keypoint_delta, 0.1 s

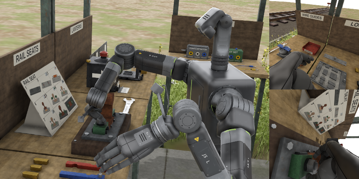R -116 663 1545, 45 78 45, -71 0 71, 29, tips 14 17 124, 15 77 125, 6 44 72, -10 40 63, -21 39 58. L -17 475 883, -39 77 51, 79 0 61, 96, tips 15 12 123, 21 -106 124, 4 -106 125, -13 -107 122, -28 -104 102. Base. Camera 794, 2 31 95, 100 -6 0

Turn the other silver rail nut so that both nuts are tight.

R499499499498499503504499496t500500500i500498500m500499501r500500502l500500501 L500500500 B500500500
